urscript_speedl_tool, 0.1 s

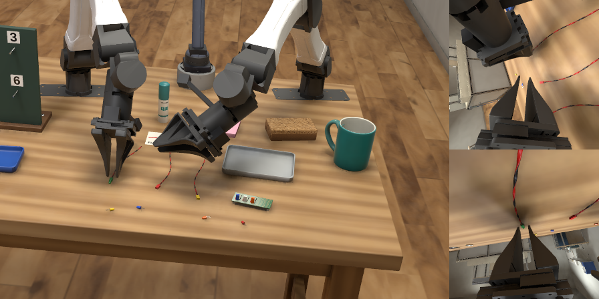R -167 723 1170, -4 78 -62, 100 -1 -7, 17. L -74 657 1174, -74 60 -30, 48 79 38, 17. Camera 742, 4 49 87, 100 -8 0

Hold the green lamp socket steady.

speedl(in_tool([0.009, 0.002, 0.018, -0.01, -0.03, 0.01]), a=5) # right
rq_move(198) # right
speedl(in_tool([0.000, 0.000, 0.000, 0.00, 0.00, 0.00]), a=5) # left
rq_move(197) # left
